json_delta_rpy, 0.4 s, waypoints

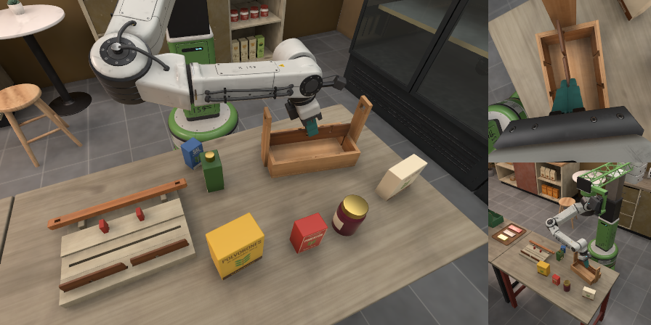R 624 272 94, 2 37 -93, 100 -6 0, 4. Base. Camera 1107 -31 571, -64 15 -75, 23 97 -1

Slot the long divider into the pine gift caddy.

{"arm": {"position": {"x": 0.0, "y": 0.0, "z": -30.0}, "rotation": {"roll": -0.3, "pitch": -0.5, "yaw": -0.2}, "grip": 0.00}, "base": {"forward": 0.3, "left": 0.4, "turn_left": 0.0}}
